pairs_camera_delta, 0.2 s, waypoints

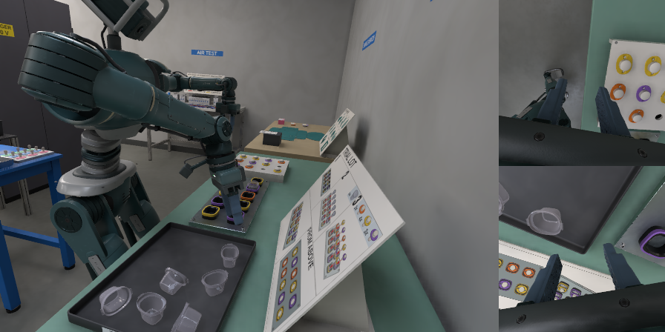R -38 118 650, 19 95 23, -37 -15 92, 54. L -110 -188 1317, -7 94 32, 92 19 -34, 38. Base. Camera 414, 7 -95 -31

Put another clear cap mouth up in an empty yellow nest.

R: position x=-20 y=+36 z=-107 rotation rx=+1.5 ry=-15.6 rz=+9.0 grip=+1 | L: position x=-1 y=+0 z=-1 rotation rx=+0.1 ry=+0.0 rz=+0.0 | base forward=+0 left=+0 turn_left=+0.0
